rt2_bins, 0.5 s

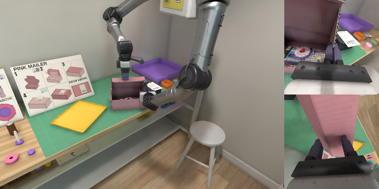R 318 -72 218, 0 0 -100, 19 98 0, 56. L 196 -35 111, -17 -98 -13, -99 17 1, 2. Base. Camera 557 866 664, -30 -80 -51, -94 34 3

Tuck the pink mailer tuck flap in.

0 126 117 99 129 128 128 102 128 128 128 128 128 128 254 128 128 128
